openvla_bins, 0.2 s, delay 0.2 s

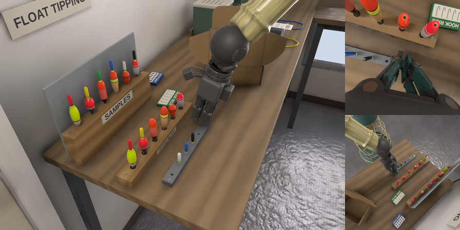R 82 2 780, -20 69 70, 47 -56 68, 7. Camera 1333, -3 -78 -62

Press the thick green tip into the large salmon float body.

119 116 112 128 128 128 0
